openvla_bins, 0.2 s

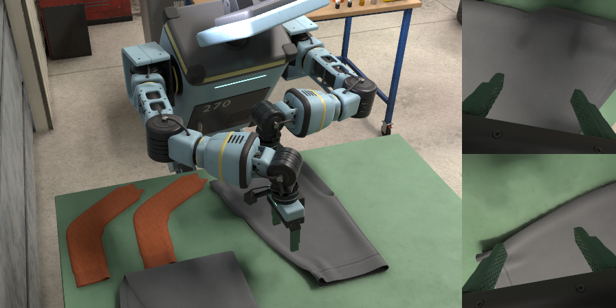R 135 196 1450, 6 80 60, -37 -54 76, 90. L 95 76 1619, 1 82 58, -47 -51 72, 90. Base. Camera 1091, 0 -81 -59

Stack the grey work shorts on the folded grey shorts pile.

118 119 135 127 129 133 198 151 126 125 128 134 131 197 128 128 128
